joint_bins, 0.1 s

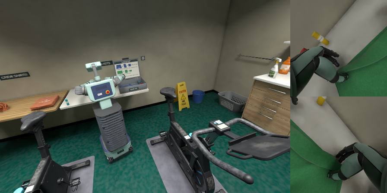R joints 80 59 -70 96 71 -84 102, 632 -214 22, 1 0 -100, 97 -24 1, 40, tips 13 11 105, 17 69 106, 4 59 105. L joints 87 21 -61 58 67 -73 65, 688 -19 23, 0 -1 -100, -97 24 0, 44, tips 13 -16 104, 18 -87 105, 3 -59 105. Torso joints 162. Base. Camera -1475 214 822, 78 -43 -46, -52 -85 -8

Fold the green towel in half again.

128 128 128 128 128 128 128 100 128 129 128 128 127 128 128 127 128 128 128 128 127 129 127 127 126 128 128 128 128 128 128 128 129 128 128 128 128 128
